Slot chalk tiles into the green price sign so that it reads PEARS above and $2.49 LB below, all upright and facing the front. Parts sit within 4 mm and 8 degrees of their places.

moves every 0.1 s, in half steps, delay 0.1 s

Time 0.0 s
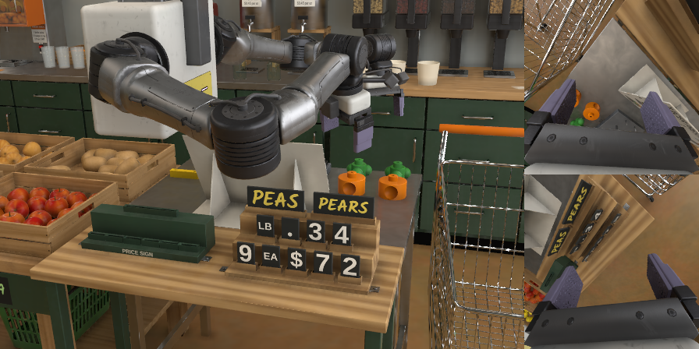C520 R539592552508596526550519416094e490568475 L578609654505599485403502477094e526576725

hold
R500496500 L500498500
R500490500e500490500 L500490500e500490500
R500480500e500478500 L500478500e500478500
R500468500e500468500 L500468500e500466500
R500460500e500462500 L500460500e500462500
R500452500e502456501 L500452500e501458498
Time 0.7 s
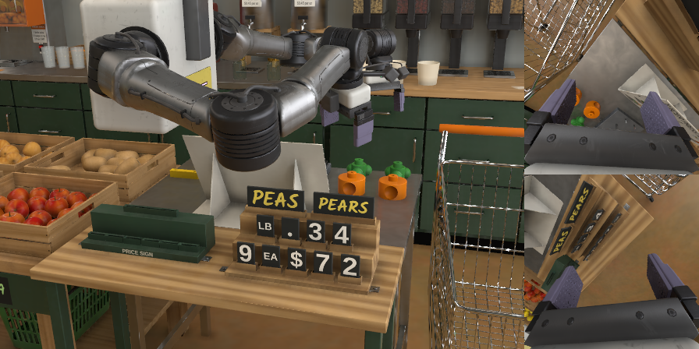C520 R539587552508596526550519416094e490561475 L578603654505599485403502477094e526570725

R500446500e502450501 L500446500e503454499
R500454500e502456501 L500454500e500456500
R500458500e500458500 L500456500e500458500
R500458500e500458500 L500458500e500458500
R500458500e500458500 L500458500e500458500
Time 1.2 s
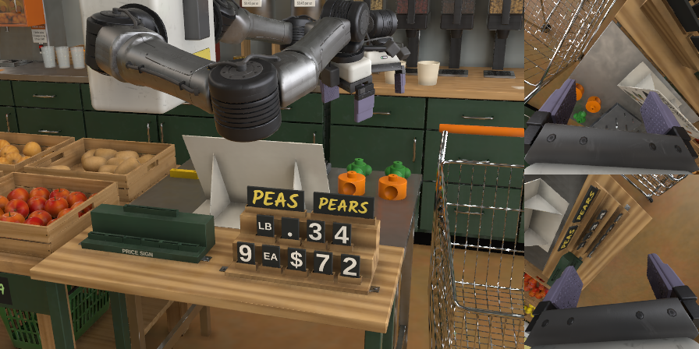C520 R539574552508596526550519416094e490550475 L578591654505599485403502477094e527558725

R500458500e500458500 L500460500e500458500
R500460500e500458500 L500460500e500458500
R500458500e500458500 L500458500e500458500
R500460500e500460500 L500460500e500460500
R500460500e500460500 L500462500e500460500
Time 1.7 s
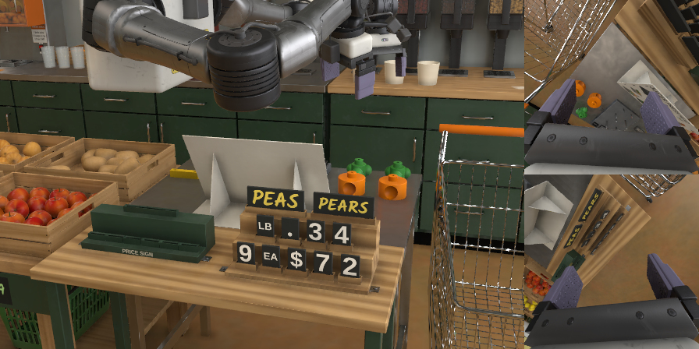C520 R539563552508596526550519416094e490539475 L578580654505599485403502477094e527547725

R500462500e500460500 L500462500e500460500
R500462500e500462500 L500462500e500460500
R500460500e500462500 L500460500e500462500
R500462500e500462500 L500460500e500462500
R500462500e500460500 L500462500e500462500
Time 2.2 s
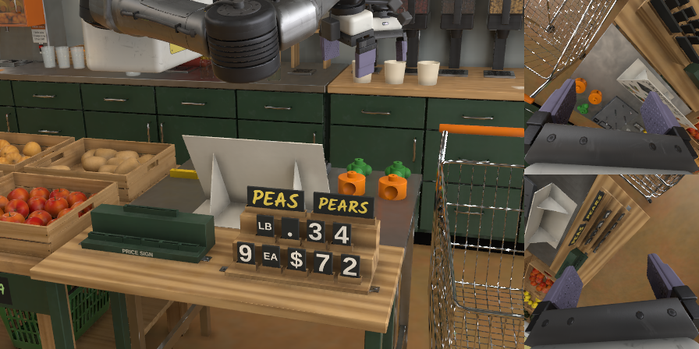C520 R539553552508596526550519416094e490528475 L578569654505599485403502477094e527537725

R500462500e500462500 L500462500e500462500
R500462500e500462500 L500462500e500462500
R500462500e500462500 L500462500e500462500
R500464500e500462500 L500464500e500462500
R500462500e500462500 L500464500e500462500
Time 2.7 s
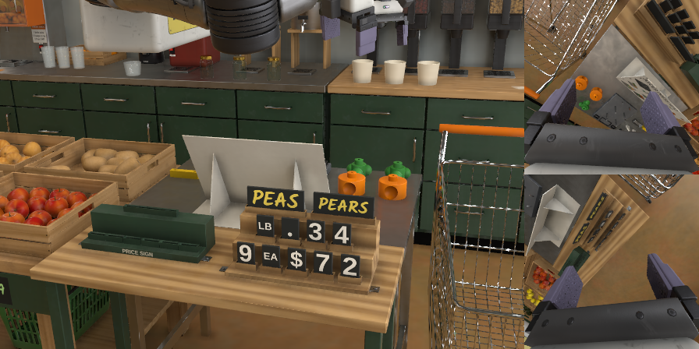C520 R539543552508596526550519416094e490518475 L578559654505599485403502477094e527527725

R500464500e500464500 L500464500e500462500
R500470500e500468500 L500470500e498464499
R500482500e498476499 L500480500e498472499
R500492500
hold
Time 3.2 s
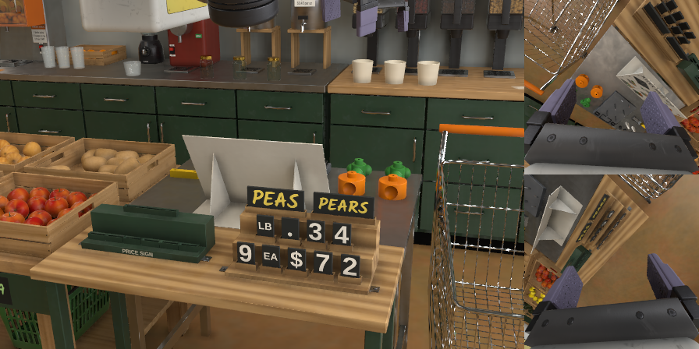C520 R539536552508596526550519416094e490511475 L578552654505599485403502477094e526519725

hold
hold
hold
hold
L499500497
L499502488496502500500
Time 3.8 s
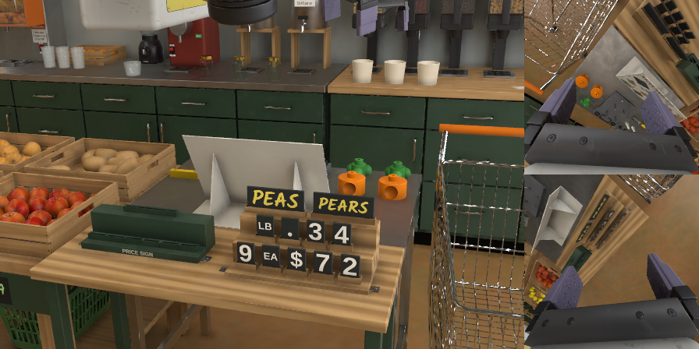C520 R539536552508596526550519416094e490511475 L578552654505599485403502477094e526520725

L497506476490506502500
L496508464485508504500
L492510453479510505500e508508488
L489512438475512505500e508512488
L486512426470514507500e510518485
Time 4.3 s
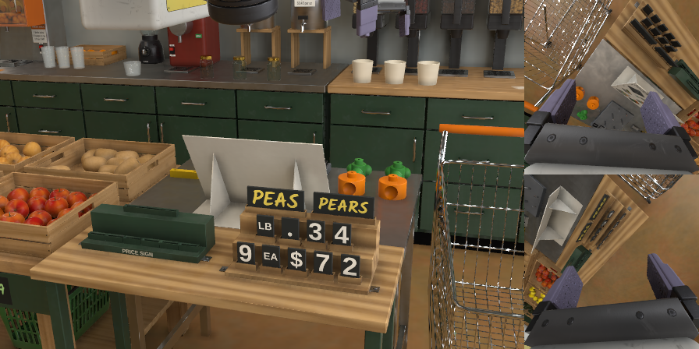C520 R539536552508596526550519416094e490511475 L576555644501595470401496485094e528522723

L482510415462514508500e513522479
L482506408458514508500e514522478
L479502400453512508500e514526473
L476496392451510509500e515528470
L475490389447508511500e515532465
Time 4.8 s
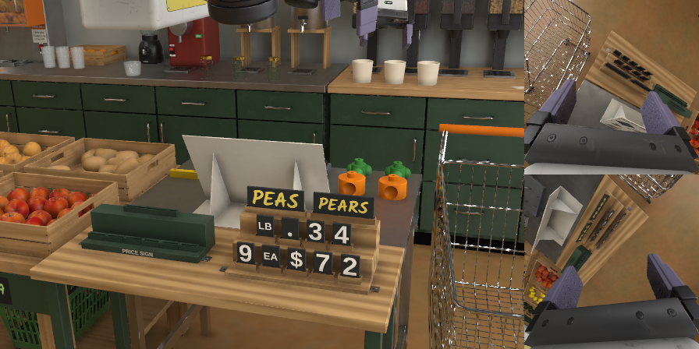C520 R539536552508596526550519416094e490511475 L571556619489577437401486500094e532529716

L478482388443504511500e514536462
L481476387442498513500e514538460
L486472390442492513500e513538457
L492472395443486516500e510540454
L499472401444480517500e509542451
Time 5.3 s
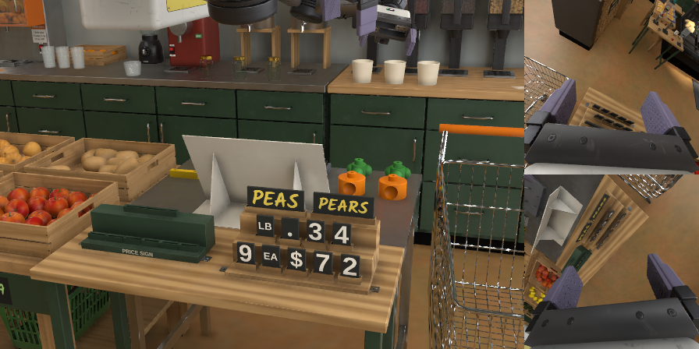C520 R539536552508596526550519416094e490511475 L568550590485535407403477507094e536538705

L508476405450474519500e509542446
L517482412455468522500e506542445
L524494420461462523500e502542443
L525510428469458525500e500542442
L527526433478454529500
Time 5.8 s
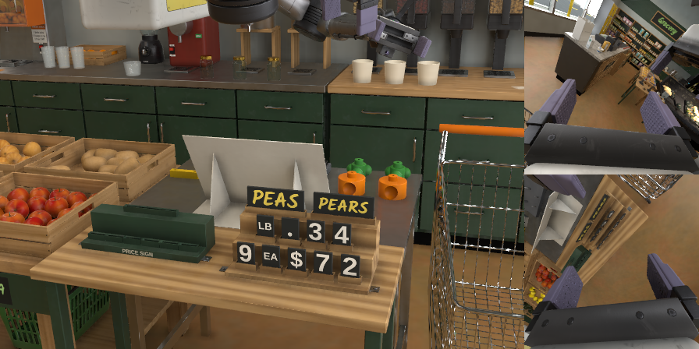C520 R539536552508596526550519416094e490511475 L571547570508499400408461493094e538547693

L527542442489454530500e497538440
L521560446500454531500e495536439
L513576453510454534500e493534438
L499590457519458534500e489532438
L487598464527462531500e488530440
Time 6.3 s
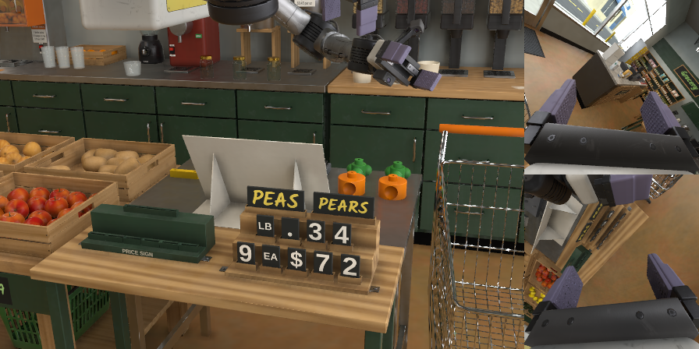C520 R539536552508596526550519416094e490511475 L576564554550508414435437457094e536558674

L472602470534468531500e488526440
L460604477539472529500e487524442
L448600483544478529500e484522443
L437598488546484528500e483520444
L428590495549490527500e483518449
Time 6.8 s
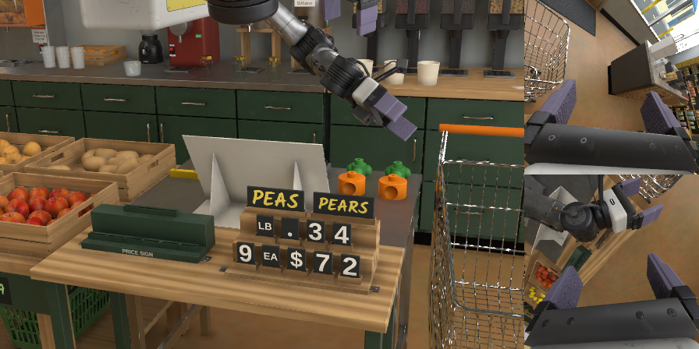C520 R539536552508596526550519416094e490511475 L565590548560549437465445424094e532565659

L425580502548496524500e484516452
L421568505546500523500e485514454
L422560508546502521500e484510456
L425550511544504520500e482510460
L430540514540506518500
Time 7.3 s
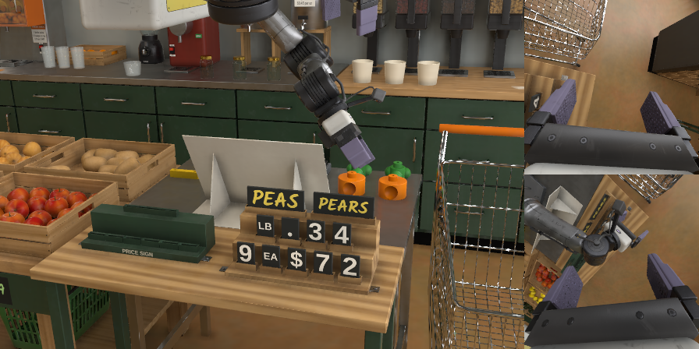C520 R539536552508596526550519416094e490511475 L545608549547581465473475407094e528568647

L436532515534508517500
L444524512529508514500
L453518512526508511500
L462512510522506509500
L471508508517504506500
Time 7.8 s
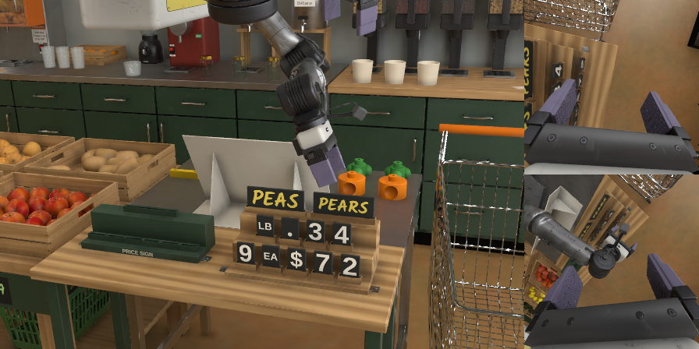C520 R539536552508596526550519416094e490511475 L531614553535593485469496405094e525569641

L481504506511504505500
L489502504e492506498
hold
hold
hold
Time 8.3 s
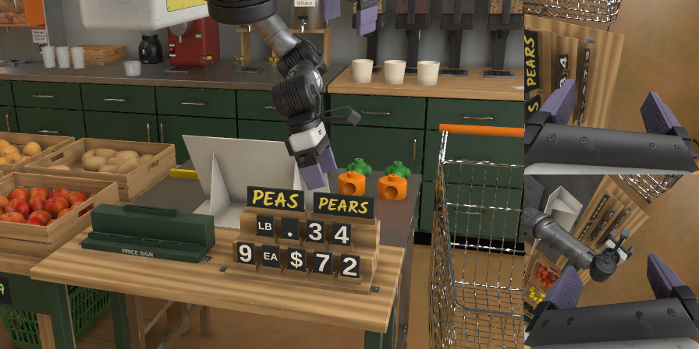C520 R539536552508596526550519416094e490511475 L528614554532594489467500406094e524570640

L498510508500500500460
L493524519500500500460
L485546535500500500460
L479560546
L476574557
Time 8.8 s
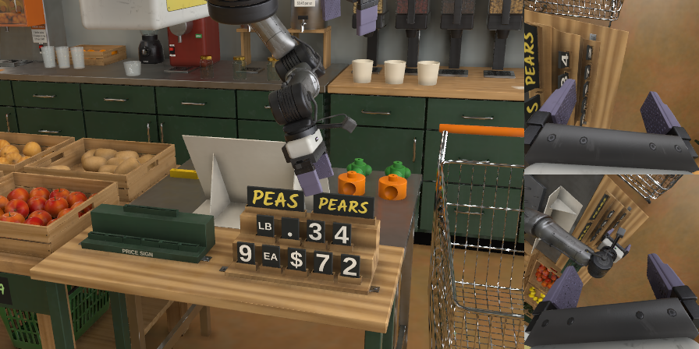C520 R539536552508596526550519416094e490511475 L526623560532594489467500406094e522573646

L472580560
L472586560
L475588559500498500460
L477592554500498500460
L479594546500500500460
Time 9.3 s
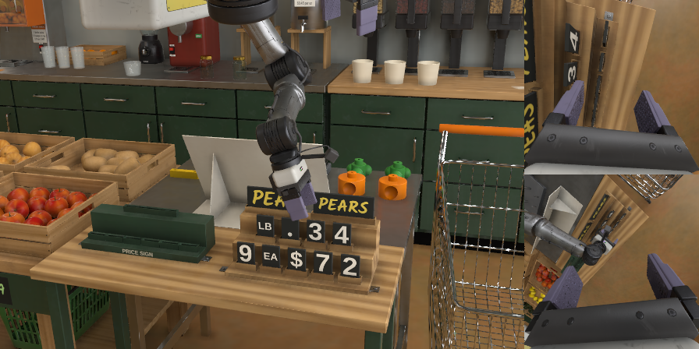C520 R539536552508596526550519416094e490511475 L519645575532594489468500405065e514579657

L485590530500500500460
L490580520500500500464
L495560509
L498538504
L500518500
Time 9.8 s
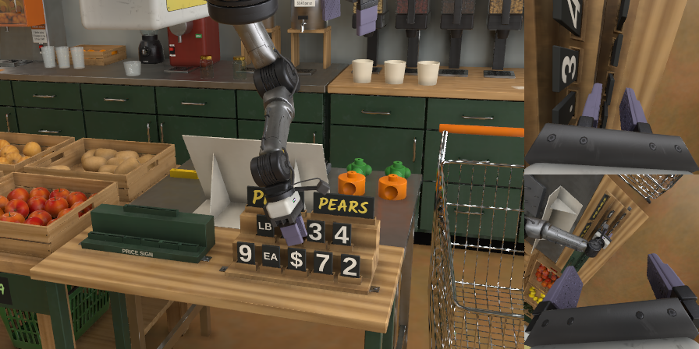C520 R539536552508596526550519416094e490511475 L516664580532594489468500405020e508582657

hold
hold
hold
L503510499
L503522499
L501536498
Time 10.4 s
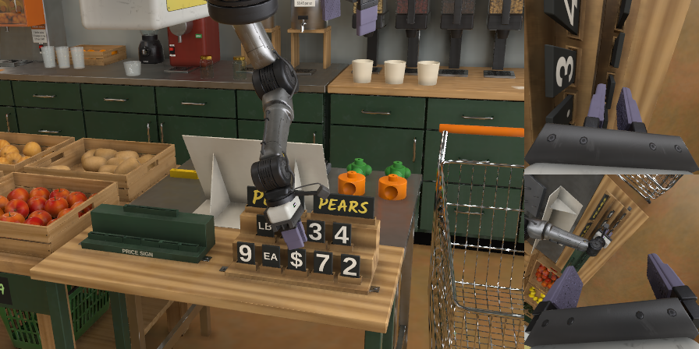C520 R539536552508596526550519416094e490511475 L517667580532594489468500405020e507582655

L500544500
L500540500
L500526500
L500512500
hold
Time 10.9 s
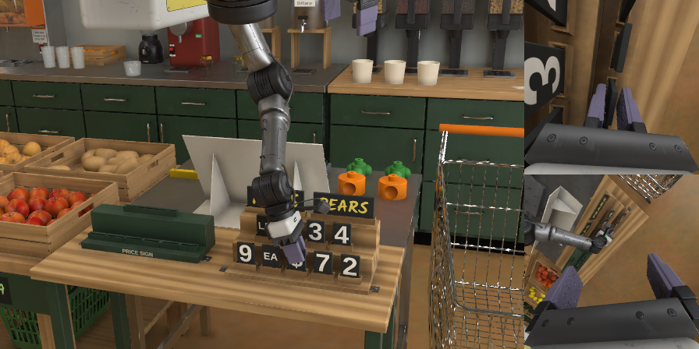C520 R539536552508596526550519416094e490511475 L517675579532594489468500405020e504584651

hold
L500500500500500500480
hold
hold
hold
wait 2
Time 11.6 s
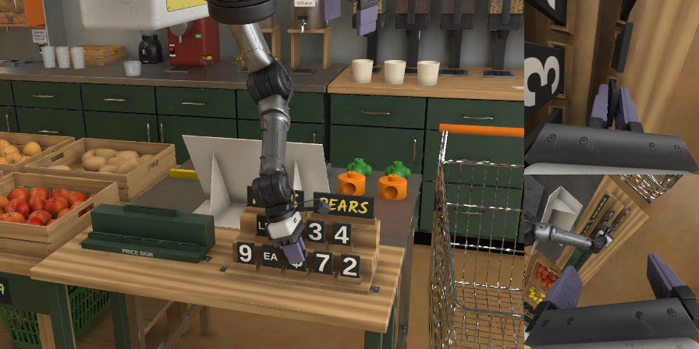C520 R539536552508596526550519416094e490511475 L517675580532594489468500405007e504584651

hold
hold
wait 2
L500486500
L500470500
L500448500
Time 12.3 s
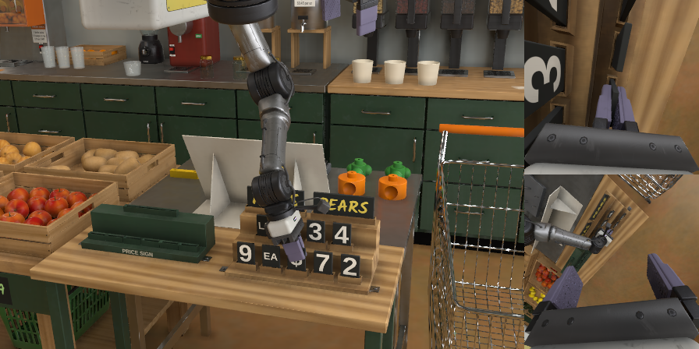C520 R539536552508596526550519416094e490511475 L517672579532594489468500405006e505583653

L500432500
L497418501
L491416504
L474430512
L453452521
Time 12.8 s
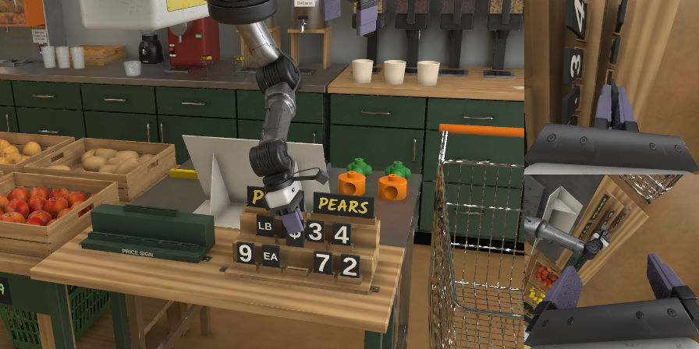C520 R539536552508596526550519416094e490511475 L514652580532594489468500405006e511580661

L428478531
L411496538
L401506540
L398508543
L399510545
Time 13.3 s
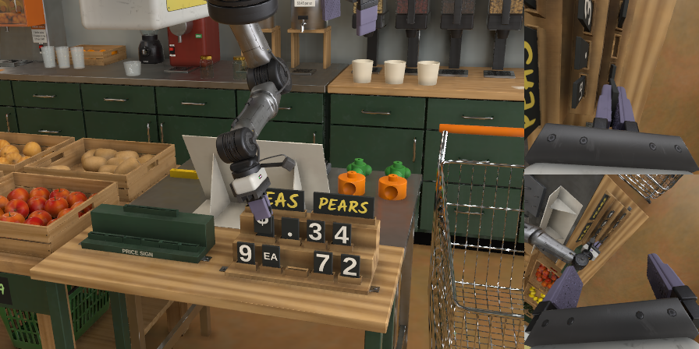C520 R539536552508596526550519416094e490511475 L492650590532594489468500405006e501584669

L399510545
L398508543
L398508543
L399508545
L399508545
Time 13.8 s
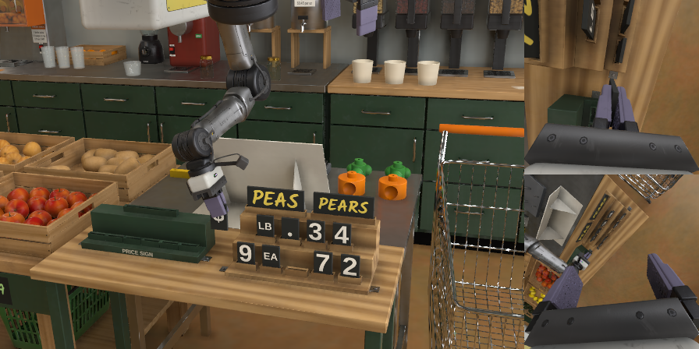C520 R539536552508596526550519416094e490511475 L465652601532594489468500405006e487587676

L399508545
L400508543
L398508543
L400508543
L398508543
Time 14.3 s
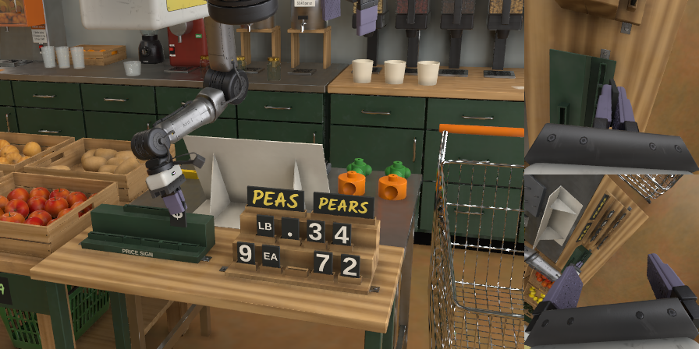C520 R539536552508596526550519416094e490511475 L439654612533594489468500405006e471588680

L399508545
L399508545e440498503
L399508545
L400508543
L397508544
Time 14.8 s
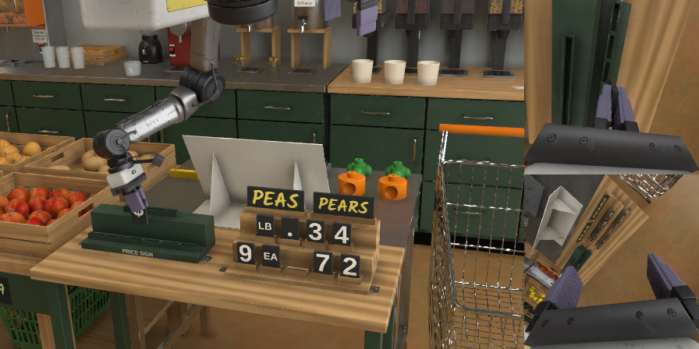C520 R539536552508596526550519416094e490511475 L412657624533594489468500405006e454587682

L400508543
L401508542
L409512539
L422516535
L451522522
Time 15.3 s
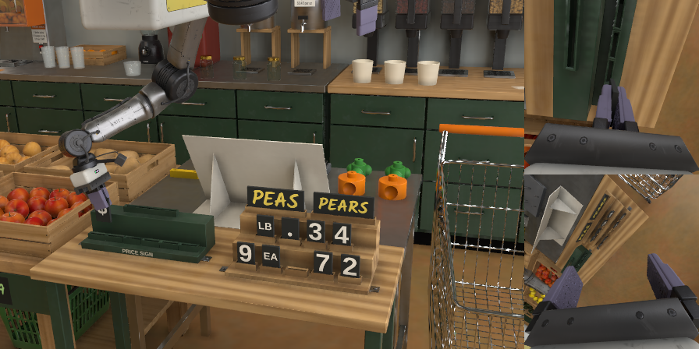C520 R539536552507596526550519416094e490511475 L387660634533594489468500405006e435583679

L477524511e483498480
L495518502
hold
hold
hold
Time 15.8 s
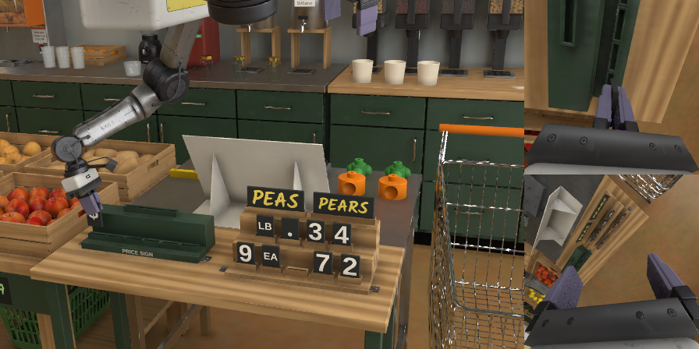C520 R539536552508596526550519416094e490511475 L384663635532594489468500405006e433583676

L504510500
L507522499
L507524499
L503520499
L499516502
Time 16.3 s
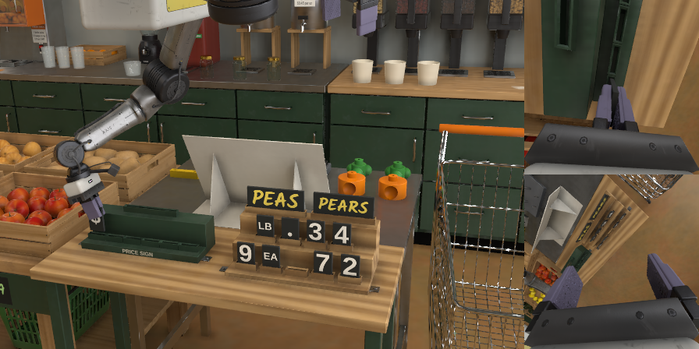C520 R539536552508596526550519416094e490511475 L386667635532594489468500405006e433583674

L499516502
L500516500
L500518500
L500518500
L500514500
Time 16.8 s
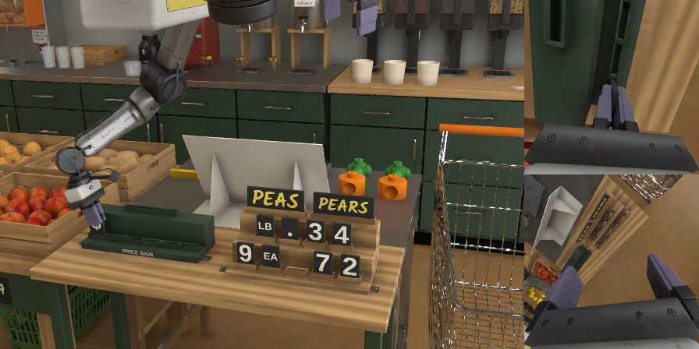C520 R539536552508596526550519416094e490511475 L385672635532594489468500405006e431583672

hold
L500502500
hold
hold
L500502500500500500514
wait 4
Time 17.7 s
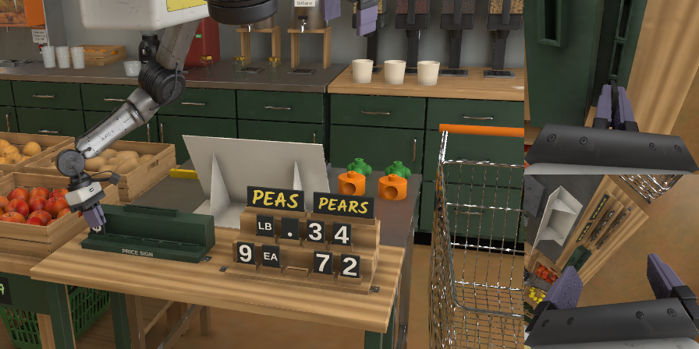C520 R539536552508596526550519416094e490511475 L385673635532594489468500405015e431583671

hold
hold
hold
L500492500
L500478500
L500462500
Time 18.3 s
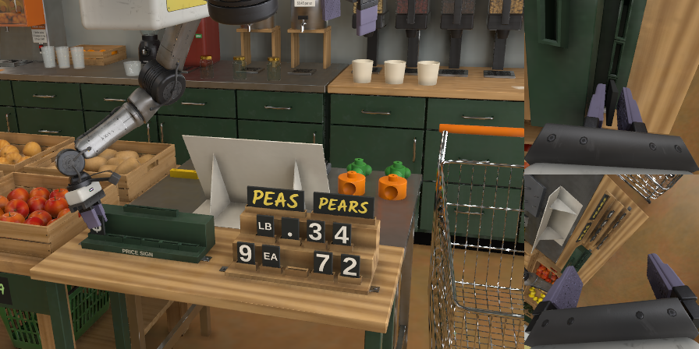C520 R539536552508596526550519416094e490511475 L385671635532594489468500405020e431583672

L502446501
L512438495
L530438488
L556454477e553510524
L582476467
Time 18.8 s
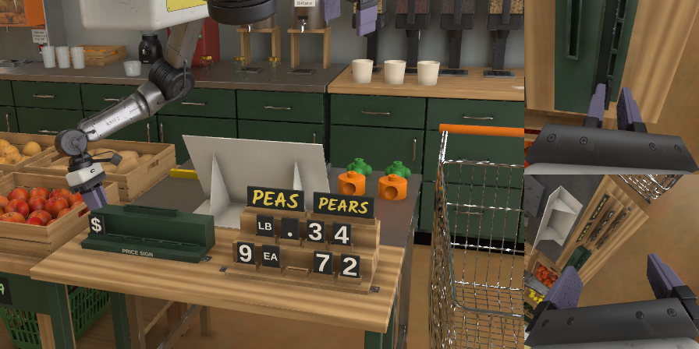C520 R539536552508596526550519416094e490511475 L389657634532594489468500405020e436583680

L599494458
L606500455
L608502454
L608502454e575512493
L608502454
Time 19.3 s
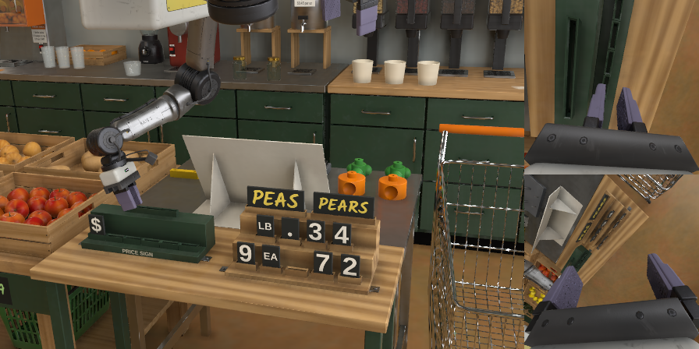C520 R539536552508596526550519416094e490511475 L418656622532594489468500405020e458587682

L609502452
L608502454499500497500
L608502456
L608502456
L608502454
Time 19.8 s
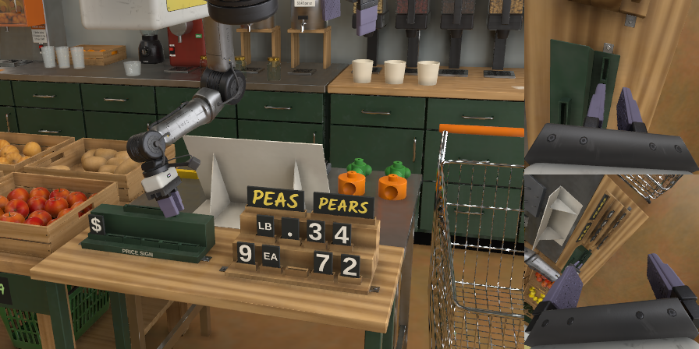C520 R539536552508596526550519416094e490511475 L446656610533594489468500405020e475588680

L608502454
L607502453e566494475
L608502456
L610502455
L608502456499500497500
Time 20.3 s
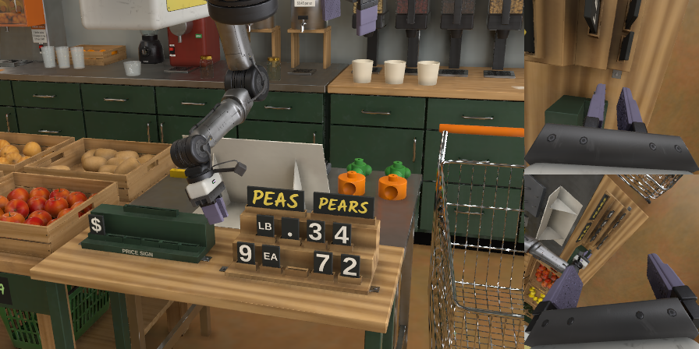C520 R539536552508596526550519416094e490511475 L475657599533594489468500405020e492586674

L607500453
L607500453
L608502454
L608502456
L608502456
